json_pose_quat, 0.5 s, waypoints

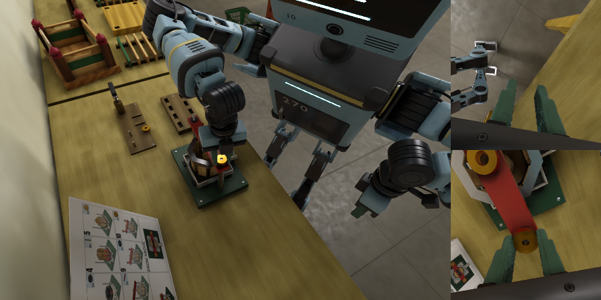R 449 -109 1008, 0 0 -100, -79 61 -1, 28. L 341 257 982, 0 0 -100, 99 -11 0, 24. Base. Camera 774 129 1566, -50 -35 -79, -60 80 3
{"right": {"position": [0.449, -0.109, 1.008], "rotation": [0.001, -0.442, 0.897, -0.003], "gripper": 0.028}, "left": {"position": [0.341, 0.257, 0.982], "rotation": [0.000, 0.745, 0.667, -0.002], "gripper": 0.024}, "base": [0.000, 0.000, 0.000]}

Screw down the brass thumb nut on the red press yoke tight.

{"right": {"position": [0.449, -0.109, 1.007], "rotation": [0.000, -0.325, 0.946, -0.003], "gripper": 0.000}}
